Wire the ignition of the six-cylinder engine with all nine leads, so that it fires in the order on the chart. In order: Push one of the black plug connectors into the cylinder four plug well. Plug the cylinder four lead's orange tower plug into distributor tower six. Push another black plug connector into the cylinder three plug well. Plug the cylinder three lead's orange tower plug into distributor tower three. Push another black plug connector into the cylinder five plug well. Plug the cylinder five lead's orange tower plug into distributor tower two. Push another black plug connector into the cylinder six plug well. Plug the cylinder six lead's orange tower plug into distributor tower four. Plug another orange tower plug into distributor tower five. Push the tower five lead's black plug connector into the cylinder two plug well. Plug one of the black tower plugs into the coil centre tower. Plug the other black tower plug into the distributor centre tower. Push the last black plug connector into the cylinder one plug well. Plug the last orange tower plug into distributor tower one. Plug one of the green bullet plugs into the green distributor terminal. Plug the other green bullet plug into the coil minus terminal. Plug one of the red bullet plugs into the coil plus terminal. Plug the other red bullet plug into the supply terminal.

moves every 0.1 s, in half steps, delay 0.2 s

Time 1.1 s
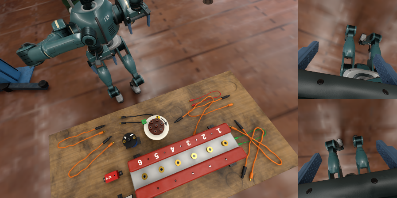C565 R427660376499600500413500451110e354617366 L475647437500600500413500451110e507596506

hold
B502501499
B508505498
B517510496
B526516493
B534521490
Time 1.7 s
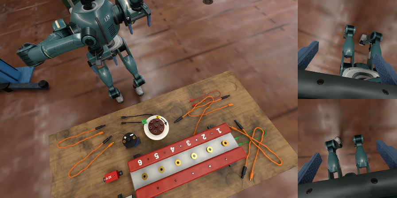C565 R428659374500600500413500451110e355617365 L477646436500600500413500452110e508596505

B541525489
B546528488
B551530486
B555533484
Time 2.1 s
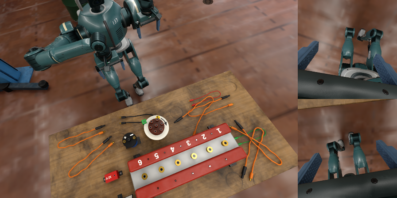C565 R441660365500600500411500454110e366617358 L492647425500600500411500454110e523596494

B558535484
B560536484
B560535484
B559534484
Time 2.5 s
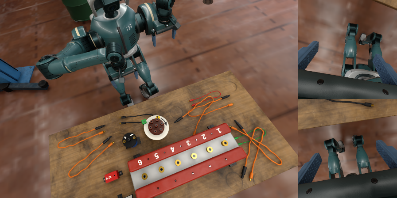C565 R460660349500600500409500458110e384617346 L513647406500600500409500458110e547596475

B556533484
B552531485
B547528487
B541525489
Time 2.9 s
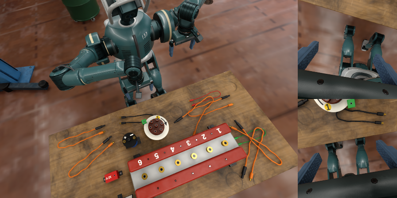C565 R479660331499600501407500462110e403617332 L535647386500600500407500463110e572596453

B534521491
B527517492
B519512494
B511506497
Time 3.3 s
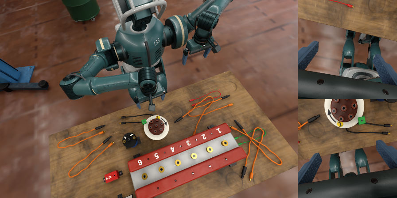C565 R492660318499600501406500465110e417617321 L549647372500600500406500466110e589596436

hold
hold
hold
hold
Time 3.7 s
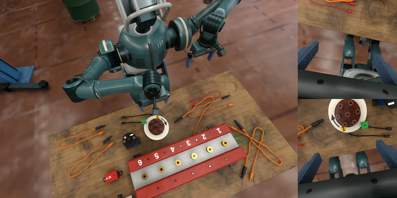C565 R494660315499600501406500466110e421617318 L552647368500600500406500466110e595596431

hold
hold
hold
R502504501499496498460
R503508503497492497460
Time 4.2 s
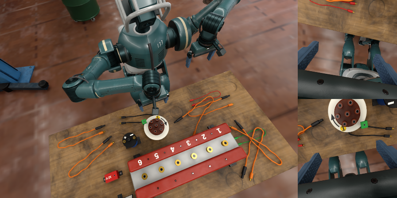C565 R494660315500600500406500466110e421617318 L552647368500600500406500466110e594596431

R506516507494486493460
R509524510493478490460
R512532513492470488460
R513534515490468486460
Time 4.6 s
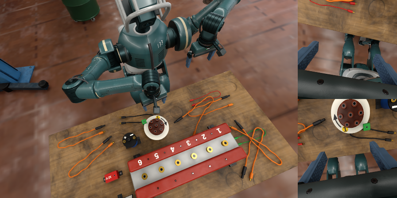C565 R495662317503600498409502458081e420618317 L552647368500600500406500466110e594596431

R513534515489468485467
R513532515489468485500
R513534515490466486500
R515534514490466486500
